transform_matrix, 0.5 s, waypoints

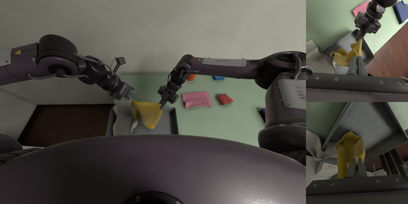R 390 -47 236, -41 40 -82, -70 -72 0, 5. L 360 79 398, 5 -53 -85, -60 -70 39, 3. Base. Head 0 62. Camera 120 1 806, 47 0 -88, 0 -100 0
right matrix: 0.589 -0.697 -0.410 0.390 -0.569 -0.717 0.402 -0.047 -0.574 -0.003 -0.819 0.236; gripper: 0.005
left matrix: 0.798 -0.600 0.052 0.360 -0.489 -0.696 -0.526 0.079 0.352 0.394 -0.849 0.398; gripper: 0.003
base: 0.000 0.000 0.000
head: 0.001 1.082

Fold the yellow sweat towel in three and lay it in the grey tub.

right matrix: 0.474 -0.820 -0.321 0.388 -0.704 -0.571 0.422 -0.071 -0.530 0.026 -0.848 0.252; gripper: 0.001
left matrix: 0.948 -0.313 0.056 0.360 -0.244 -0.830 -0.502 0.078 0.204 0.462 -0.863 0.391; gripper: 0.000
